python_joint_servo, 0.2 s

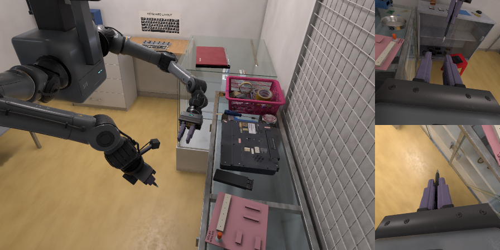R joints -21 116 2 118 -37 21 -107, 429 -365 1128, 19 37 -91, 87 -49 -1, 9. L joints 65 20 -76 77 -38 30 -132, 511 -140 1131, -17 -94 -29, -99 17 0, 26. Torso joints 545. Base. Camera 625 -865 1758, -11 79 -60, 99 15 2
right.servo_j([-0.363, 2.027, 0.042, 2.067, -0.649, 0.374, -1.866])
right.gripper.move(0.009)
left.servo_j([1.130, 0.343, -1.328, 1.352, -0.667, 0.524, -2.304])
left.gripper.move(0.026)
torso.move(0.545)
base.move(0.000, 0.000, 0.000)

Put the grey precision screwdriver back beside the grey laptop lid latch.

right.servo_j([-0.529, 2.023, 0.171, 2.004, -0.519, 0.443, -1.903])
right.gripper.move(0.000)
left.servo_j([1.128, 0.346, -1.327, 1.356, -0.666, 0.521, -2.302])
